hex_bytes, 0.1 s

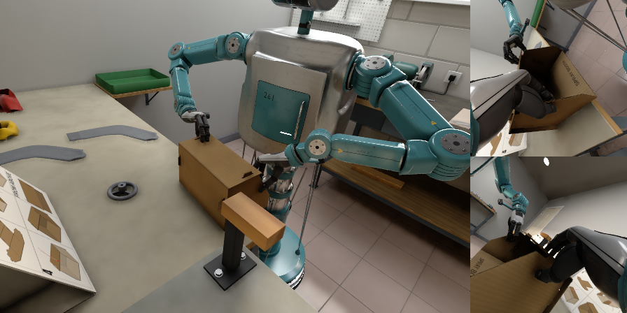R -67 436 801, 29 65 -70, 24 -76 -60, 44, tips 14 17 125, 21 77 126, 4 76 125. L 119 489 642, -30 92 -25, 73 6 -68, 0, tips 12 -39 124, 20 -49 125, 4 -53 124. Base. Camera 588, 5 52 85, 100 -9 0

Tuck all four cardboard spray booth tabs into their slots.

8047F480B8337F47F28FD800800800800800800800800800800800800800800800FEB800800800800800800800800800800800800
